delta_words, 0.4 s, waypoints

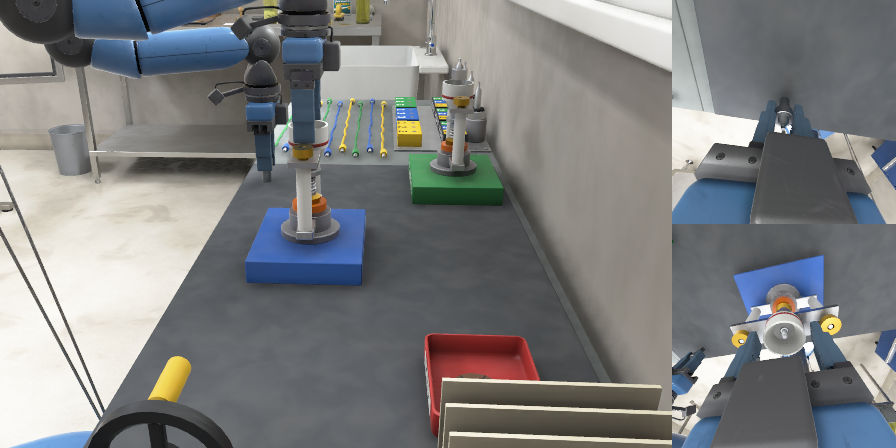R -42 231 894, 0 100 0, -7 0 -100, 72. L -140 388 1226, 0 100 0, -7 0 -100, 25. Base. Camera 1288, 0 39 92, 100 1 0

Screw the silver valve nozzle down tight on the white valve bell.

R left 1 up 13 near 2 tipaway 0 L up 16 near 2 ccw 1 close 9 B500500500
